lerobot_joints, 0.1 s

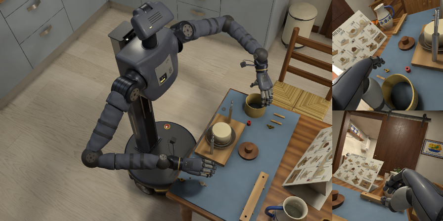R joints 1 65 -26 119 140 10 -60, 522 -229 944, 54 54 -65, 75 4 66, 13, tips 15 33 124, 22 61 125, 4 61 125, -12 62 122, -28 64 109. L joints 40 66 -44 105 84 -56 -8, 509 279 909, -7 -12 -99, -79 62 -1, 96, tips 15 25 115, 21 -119 116, 4 -119 117, -13 -120 113, -27 -112 97. Torso joints 693. Base. Camera 842 -858 2295, -40 46 -79, 81 57 -8
{"right_j1.pos": 1.0, "right_j2.pos": 65.5, "right_j3.pos": -26.2, "right_j4.pos": 118.9, "right_j5.pos": 140.5, "right_j6.pos": 10.2, "right_j7.pos": -60.3, "right_grip.pos": 14, "right_thumb_x.pos": 15.3, "right_thumb_y.pos": 32.7, "right_thumb_z.pos": 124.3, "right_index_x.pos": 21.5, "right_index_y.pos": 60.5, "right_index_z.pos": 125.3, "right_middle_x.pos": 4.3, "right_middle_y.pos": 61.0, "right_middle_z.pos": 124.9, "right_ring_x.pos": -12.3, "right_ring_y.pos": 61.7, "right_ring_z.pos": 122.1, "right_little_x.pos": -27.7, "right_little_y.pos": 63.7, "right_little_z.pos": 109.5, "left_j1.pos": 39.8, "left_j2.pos": 66.1, "left_j3.pos": -44.4, "left_j4.pos": 105.4, "left_j5.pos": 84.5, "left_j6.pos": -56.2, "left_j7.pos": -7.8, "left_grip.pos": 100, "left_thumb_x.pos": 14.9, "left_thumb_y.pos": 25.1, "left_thumb_z.pos": 115.5, "left_index_x.pos": 21.5, "left_index_y.pos": -118.6, "left_index_z.pos": 116.1, "left_middle_x.pos": 3.5, "left_middle_y.pos": -119.5, "left_middle_z.pos": 117.3, "left_ring_x.pos": -12.9, "left_ring_y.pos": -119.8, "left_ring_z.pos": 113.3, "left_little_x.pos": -27.3, "left_little_y.pos": -111.9, "left_little_z.pos": 96.7, "t1.pos": 693.4, "forward.pos": 0.0, "left.pos": 0.0, "turn_left.pos": 0.0}

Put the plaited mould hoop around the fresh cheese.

{"right_j1.pos": 0.9, "right_j2.pos": 65.5, "right_j3.pos": -26.1, "right_j4.pos": 118.9, "right_j5.pos": 140.4, "right_j6.pos": 10.2, "right_j7.pos": -60.2, "right_grip.pos": 14, "right_thumb_x.pos": 15.2, "right_thumb_y.pos": 32.8, "right_thumb_z.pos": 124.4, "right_index_x.pos": 21.5, "right_index_y.pos": 60.7, "right_index_z.pos": 125.4, "right_middle_x.pos": 3.8, "right_middle_y.pos": 60.5, "right_middle_z.pos": 124.8, "right_ring_x.pos": -12.3, "right_ring_y.pos": 61.7, "right_ring_z.pos": 122.1, "right_little_x.pos": -27.7, "right_little_y.pos": 63.7, "right_little_z.pos": 109.5, "left_j1.pos": 38.5, "left_j2.pos": 66.0, "left_j3.pos": -45.0, "left_j4.pos": 104.0, "left_j5.pos": 84.9, "left_j6.pos": -55.8, "left_j7.pos": -11.6, "left_grip.pos": 100, "left_thumb_x.pos": 15.1, "left_thumb_y.pos": 25.2, "left_thumb_z.pos": 115.2, "left_index_x.pos": 21.5, "left_index_y.pos": -118.6, "left_index_z.pos": 116.1, "left_middle_x.pos": 3.6, "left_middle_y.pos": -119.5, "left_middle_z.pos": 117.3, "left_ring_x.pos": -12.8, "left_ring_y.pos": -119.8, "left_ring_z.pos": 113.3, "left_little_x.pos": -27.8, "left_little_y.pos": -114.5, "left_little_z.pos": 94.4, "t1.pos": 693.4, "forward.pos": 0.0, "left.pos": 0.0, "turn_left.pos": 0.0}
